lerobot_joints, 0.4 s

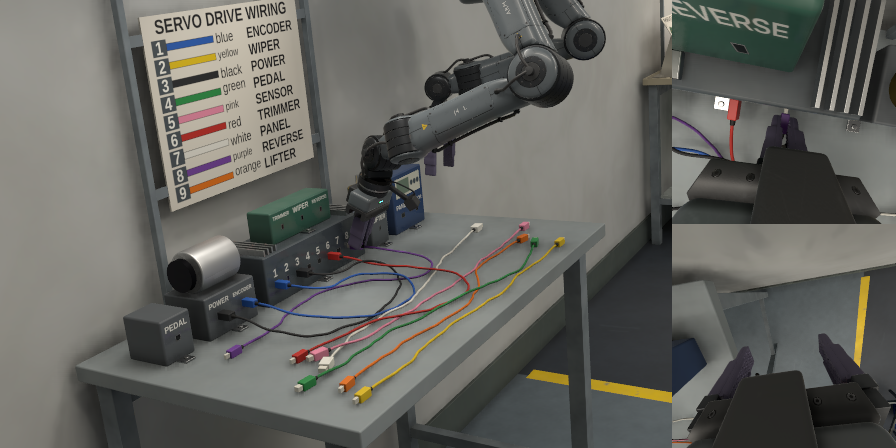R joints -39 4 -6 121 11 -76 14, 220 -238 907, 9 -2 -100, -29 -96 -1, 94. L joints -30 25 -3 107 -27 -45 26, 311 281 873, 38 -13 -91, -32 -95 0, 11. Torso joints 638. Base. Camera -197 2014 1411, 29 -92 -27, -96 -27 -11
{"right_j1.pos": -39.0, "right_j2.pos": 4.1, "right_j3.pos": -6.4, "right_j4.pos": 120.9, "right_j5.pos": 11.0, "right_j6.pos": -76.3, "right_j7.pos": 13.8, "right_grip.pos": 100, "left_j1.pos": -30.1, "left_j2.pos": 25.4, "left_j3.pos": -3.4, "left_j4.pos": 107.0, "left_j5.pos": -27.1, "left_j6.pos": -44.5, "left_j7.pos": 26.1, "left_grip.pos": 11, "t1.pos": 637.7, "forward.pos": 0.0, "left.pos": 0.0, "turn_left.pos": 0.0}

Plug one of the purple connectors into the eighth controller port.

{"right_j1.pos": -38.7, "right_j2.pos": 4.0, "right_j3.pos": -6.2, "right_j4.pos": 120.8, "right_j5.pos": 10.9, "right_j6.pos": -76.4, "right_j7.pos": 13.7, "right_grip.pos": 100, "left_j1.pos": -28.8, "left_j2.pos": 25.1, "left_j3.pos": -3.6, "left_j4.pos": 106.7, "left_j5.pos": -27.3, "left_j6.pos": -45.0, "left_j7.pos": 26.2, "left_grip.pos": 0, "t1.pos": 637.7, "forward.pos": 0.0, "left.pos": 0.0, "turn_left.pos": 0.0}
